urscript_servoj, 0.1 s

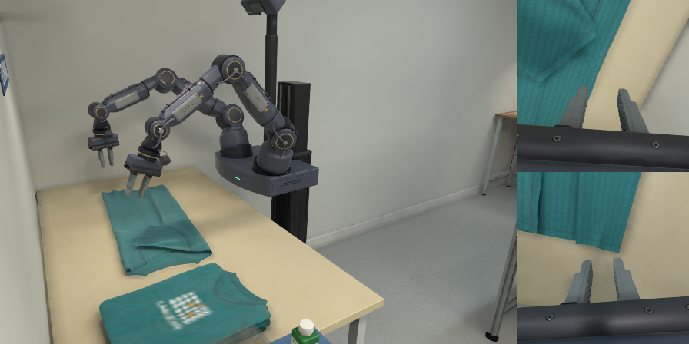R joints 4 55 1 55 -23 72 84, 624 -265 153, -4 -1 -100, 98 18 -4, 25. L joints -21 47 -26 82 -3 31 -74, 638 176 173, 40 -1 -92, 90 20 39, 35. Torso joints 558. Base. Camera 935 1317 625, -54 -78 -32, -83 56 1
servoj([0.0716, 0.9633, 0.0262, 0.9583, -0.4009, 1.2625, 1.4669]) # right
rq_move(197) # right
servoj([-0.3746, 0.8193, -0.4567, 1.4322, -0.0482, 0.5458, -1.2975]) # left
rq_move(173) # left
set_torso([0.558])
set_base([0.000, 0.000, 0.0000])

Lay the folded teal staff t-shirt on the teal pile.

servoj([0.0852, 0.9612, 0.0434, 0.9770, -0.4254, 1.2401, 1.3469]) # right
rq_move(191) # right
servoj([-0.5237, 0.8076, -0.5445, 1.5388, -0.0342, 0.5302, -1.0976]) # left
set_base([0.000, 0.000, 0.0001])
